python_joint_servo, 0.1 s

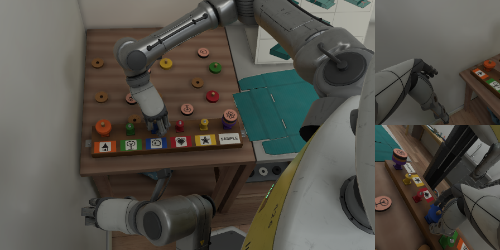R joints 54 56 -71 104 108 -80 -101, 480 -237 847, 1 1 -100, -88 48 0, 49, tips 13 19 134, 26 83 135, 7 84 135, -11 44 71. L joints 2 7 -57 134 -34 -105 80, 410 46 926, 19 -29 -94, -86 -51 -2, 104, tips 9 10 133, 25 -112 135, 6 -113 135, -11 -113 131. Torso joints 791. Base. Camera 202 209 1718, 19 -48 -86, -88 -47 7
right.servo_j([0.939, 0.981, -1.246, 1.810, 1.890, -1.393, -1.764])
right.gripper.move(0.049)
right.move_thumb(0.013, 0.019, 0.134)
right.move_index(0.026, 0.083, 0.135)
right.move_middle(0.007, 0.084, 0.135)
right.move_ring(-0.011, 0.044, 0.071)
left.servo_j([0.030, 0.122, -0.987, 2.332, -0.589, -1.831, 1.389])
left.gripper.move(0.104)
left.move_thumb(0.009, 0.010, 0.133)
left.move_index(0.025, -0.112, 0.135)
left.move_middle(0.006, -0.113, 0.135)
left.move_ring(-0.011, -0.113, 0.131)
torso.move(0.791)
base.move(0.000, 0.000, 0.000)

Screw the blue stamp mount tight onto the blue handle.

right.servo_j([1.016, 0.892, -1.327, 1.789, 1.825, -1.590, -2.030])
right.gripper.move(0.048)
left.servo_j([0.030, 0.121, -0.988, 2.333, -0.590, -1.832, 1.389])
